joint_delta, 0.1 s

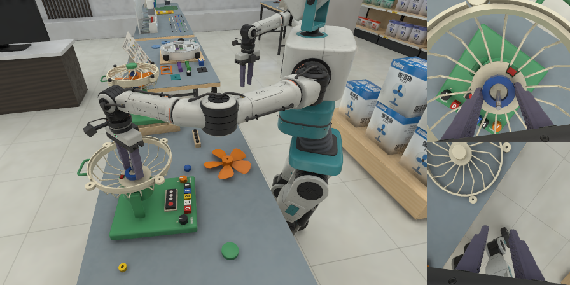R joints 117 68 -116 127 -83 83 -90, 353 -285 211, 0 0 -100, -55 -83 0, 38. L joints 92 55 -94 60 92 -89 73, 543 484 196, 0 0 -100, 93 -37 0, 57. Torso joints 387. Base. Camera 72 980 756, 28 -76 -59, -94 -33 -2

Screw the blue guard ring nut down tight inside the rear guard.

R499500499500499499500500 L501501495502502504213490 T501 B500500500
